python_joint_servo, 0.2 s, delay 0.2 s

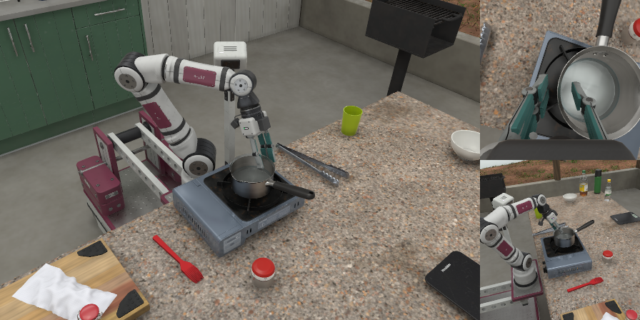R joints -52 -34 -17 127 -26 66 26, 650 61 917, 43 2 -90, 26 -96 11, 38. Torso joints 81. Camera 1395 -636 1719, -61 49 -62, 62 79 2
arm.servo_j([-0.911, -0.589, -0.302, 2.209, -0.453, 1.146, 0.455])
arm.gripper.move(0.038)
torso.move(0.081)

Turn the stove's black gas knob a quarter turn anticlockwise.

arm.servo_j([-0.946, -0.722, -0.315, 2.111, -0.365, 1.311, 0.391])
